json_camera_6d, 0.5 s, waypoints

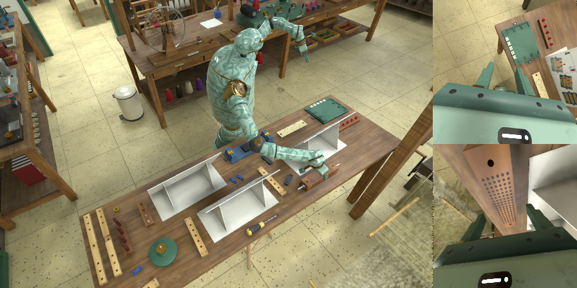R 574 153 1406, 42 42 81, -51 -63 59, 88. L 616 -583 1712, 51 61 60, -8 73 -68, 46. Base. Camera 1279, -6 -67 -74
{"right": {"position": [0.574, 0.153, 1.406], "rotation": [-0.752, 0.657, 0.048, -0.510, -0.627, 0.589], "gripper": 0.088}, "left": {"position": [0.616, -0.583, 1.712], "rotation": [0.854, -0.295, -0.428, -0.085, 0.733, -0.675], "gripper": 0.046}, "base": [0.000, 0.000, 0.000]}

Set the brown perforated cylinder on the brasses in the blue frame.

{"right": {"position": [0.603, 0.185, 1.464], "rotation": [-0.749, 0.661, 0.050, -0.509, -0.622, 0.594], "gripper": 0.088}, "left": {"position": [0.616, -0.583, 1.712], "rotation": [0.854, -0.296, -0.428, -0.085, 0.732, -0.675], "gripper": 0.046}, "base": [0.000, 0.000, 0.000]}
